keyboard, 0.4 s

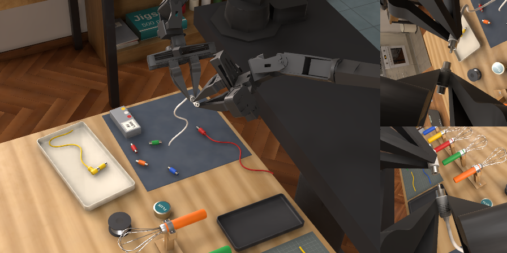R 29 858 1038, 25 59 -77, -97 12 -23, 11. L 45 833 986, -79 60 13, 55 78 -29, 10. Camera 1876, 2 67 74, 100 -3 0

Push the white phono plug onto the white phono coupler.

R> d2 r3 s4 k1 x5 L> d1 w3 k1 e1 x5
